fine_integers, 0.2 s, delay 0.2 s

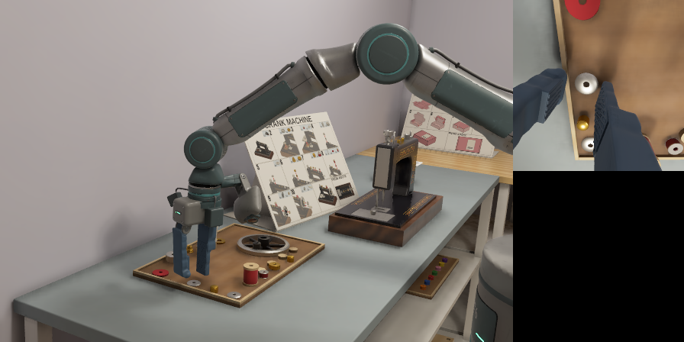R 720 -1 39, 1 2 -100, -66 -75 -2, 34. Base. Camera 498 1157 521, 10 -97 -23, -99 -11 5
72015,-99,3881,-29161,11092,-64,3442,0,0,0

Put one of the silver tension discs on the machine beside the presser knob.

71950,-135,3720,-29142,11100,-77,2042,0,-1,0
